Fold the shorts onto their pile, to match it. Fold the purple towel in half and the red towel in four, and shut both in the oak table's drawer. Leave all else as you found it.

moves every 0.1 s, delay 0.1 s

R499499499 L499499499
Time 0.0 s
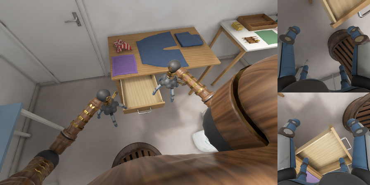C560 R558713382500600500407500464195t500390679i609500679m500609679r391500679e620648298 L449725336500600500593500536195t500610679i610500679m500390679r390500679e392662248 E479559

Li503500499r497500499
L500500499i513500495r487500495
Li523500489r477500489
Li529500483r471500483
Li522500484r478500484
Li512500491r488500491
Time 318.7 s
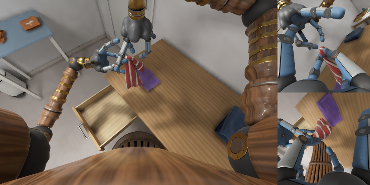C563 R499610359500600499577500436035t500472679i641500663m500526678r357500660e602556349 L482620358598483496496500400000t500510682i615500677m500491684r385500677e380655264 E500563

Ri503500497
hold
Ri502500498
Ri504500496
hold
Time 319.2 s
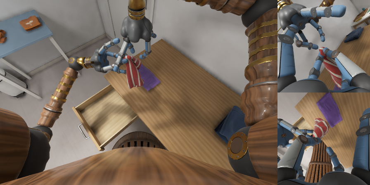C563 R499610359500600499577500436035t500473679i643500661m500527679r355500658e602556349 L482620358598483496496500400000t500510682i615500677m500491684r385500677e380655265 E500563

hold
hold
hold
R508495498 L496500499500501502500
R517490498 L489500499501501504500
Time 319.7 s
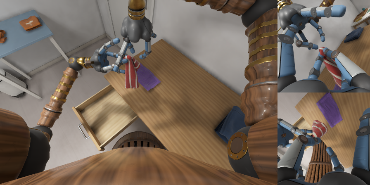C563 R499610359500600499577500436035t500473679i643500660m500527679r355500658e602556349 L482620358598483496496500400000t500510682i615500677m500491684r385500677e380655265 E500563

R525486497e522493490 L484500500501502506500
R529485496t500497500m500503500 L482501500501503508500
R527489496500501501500 L485500500504504509500e479478515
R522494496499503502500t500498500m500502500 L490499500507504508500e483479517
R518498495499504504500 L494498500510505507500
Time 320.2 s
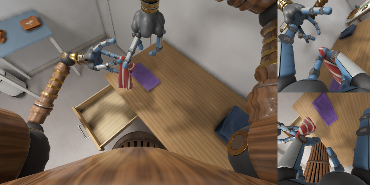C563 R511604358499600500577501436039t500471679i643500660m500529679r355500658e614553344 L474621358599495491491503400000t500510682i615500677m500491684r385500677e371647268 E500563

R516500496499504505500 L495497500512504506500
R515500496499504505500 L497496499513504505500
R515500496499504504500 L497495499513504505500
R514500495499504504500 L497494499513504505500
R513501496499504505500 L497494499513505505500
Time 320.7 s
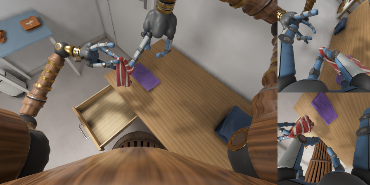C563 R520604356491600498571506430040t500470679i643500660m500530679r355500658e625559337 L471620358598509484482523404000t500510682i615500677m500491684r385500677e366640275 E500563

R511501497499504505500e518511487 L497493499512505505500e492484516
R511501497499504505500e516510487 L498493500512504505500e491483514
R511501497499504505500e516513487 L498493500513504505500
R510501496499504505500e513513488 L498492499513504505500
R509501496499504505500e513514488 L499492499512504505500
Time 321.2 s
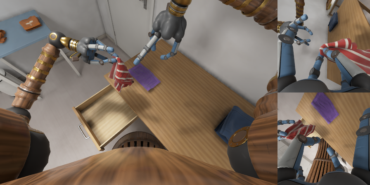C563 R525604355481598498565511425040t500470679i643500660m500530679r355500658e635564330 L469617359595523480471543414000t500510682i615500677m500491684r385500677e361633282 E500563

R509501497499504505500e513512487 L499492499512504506500
R508502497499504505500e513514487 L499492498512504505500
R507501497499504505500 L499492499513504505500
R507502497499504505500 L499493499513504505500
R507501497499504505500 L499492499513504505500
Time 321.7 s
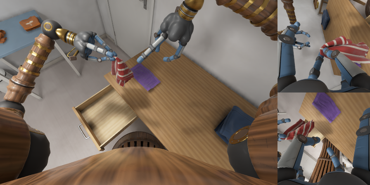C563 R529606354471596498558515420040t500470679i643500660m500530679r355500658e643572323 L467614359590538480460558429000t500510682i615500677m500491684r385500677e358626287 E500563

R507502496499504505500 L500492498512505505500
R506502496499504505500 L500493498512505505500
R505502497499504505500 L500494498513504505500
R504502496499504505500t500497500m500503500 L500494499513504505500
R505502496500504505500t500492500m500508500 L501494499512505505500e496485510
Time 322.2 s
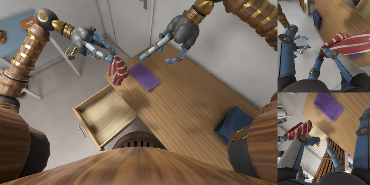C563 R532607353462592498550519415040t500470679i643500660m500530679r355500658e648579315 L467611359584551483448569449000t500510682i615500677m500491684r385500677e356620291 E500563

R505503496500504505500 L501495499511507505500
R504503496499504505500 L501495499510508504500
R504503495499504505500 L501495499509510503500
R504504495499504505500 L501495499509511503500
R504505494499504506500 L501496500509511504500
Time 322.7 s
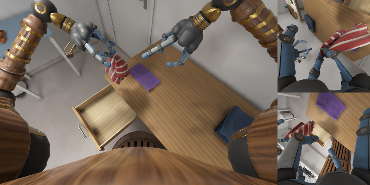C563 R534608351453588501541522411055t500462679i643500660m500537679r355500658e652588307 L467609359578561483437572471000t500510682i615500677m500491684r385500677e355613297 E500563

R503505494499505506500 L502495500508510504500
R503505494499505506500e504517483 L502495499508510503500
R503506494499504505500e505515483 L502495499509511503500
R502507495499504505500 L502496499509511504500
R502507495499504506500 L502496500509510504500e503486514
